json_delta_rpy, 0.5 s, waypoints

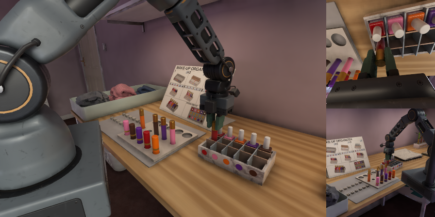R 547 70 110, 0 0 -100, 39 -92 0, 20. Base. Camera 196 -352 358, 34 88 -33, 93 -38 -5

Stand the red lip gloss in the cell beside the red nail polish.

{"arm": {"position": {"x": 0.3, "y": 0.1, "z": -2.6}, "rotation": {"roll": 0.0, "pitch": -0.1, "yaw": 0.0}, "grip": 0.37}}
